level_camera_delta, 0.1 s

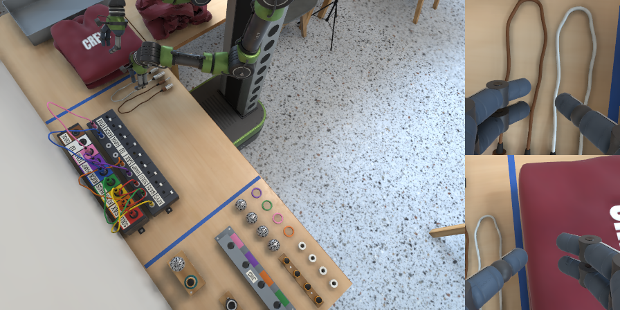R -421 1096 882, -44 85 -29, -59 -3 80, 26, tips 0 -22 145, 12 21 147, -12 21 147. L -314 1186 768, -23 95 -21, -63 2 78, 21, tips 0 20 145, 12 -19 146, -12 -18 146. Base. Camera 2020, 9 93 35, 100 -9 0

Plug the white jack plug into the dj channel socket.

R502495533509501489499t500500500i500500500m500501500 L518515557515499484501t500500501i500500500m500500500 B500500500
